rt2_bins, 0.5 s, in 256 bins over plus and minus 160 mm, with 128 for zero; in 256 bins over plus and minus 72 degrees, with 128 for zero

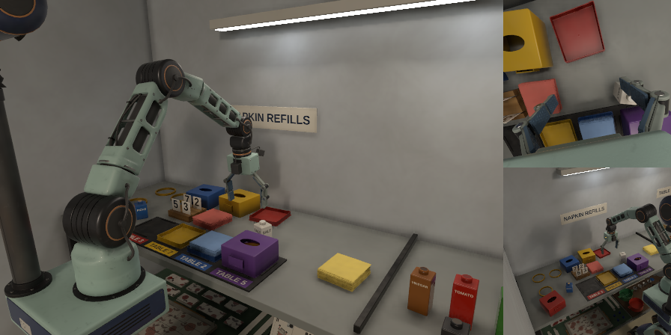R 605 55 108, 11 0 -99, 3 -100 0, 133. Base. Camera -327 -666 562, 77 58 -27, 59 -81 -3

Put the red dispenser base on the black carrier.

0 215 125 115 129 121 130 9 128 128 128
